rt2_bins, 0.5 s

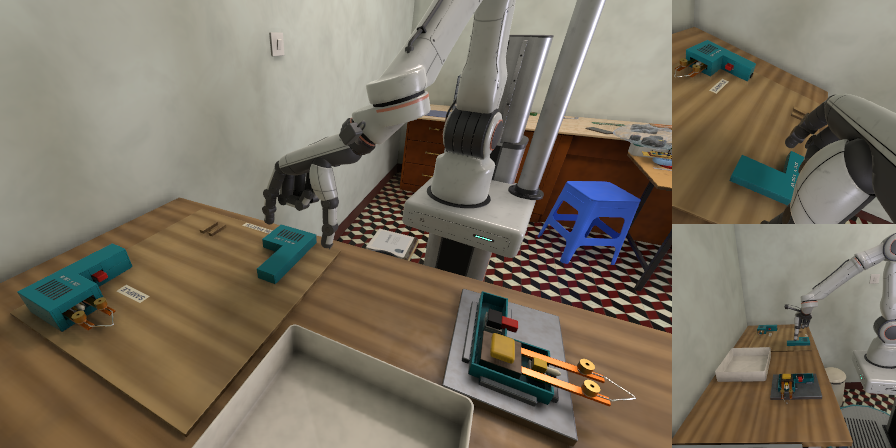R 536 -182 116, 21 -6 -98, 8 -99 8, 78, tips 22 -1 177, 21 134 178, 9 62 105, -14 57 93, -30 55 84. Base. Camera 925 174 433, -71 -48 -51, -57 82 0

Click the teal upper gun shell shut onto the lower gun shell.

0 106 76 97 142 166 139 110 128 128 128 128 128 128 128 128 128 128 128 128 128 128 128 128 128 128
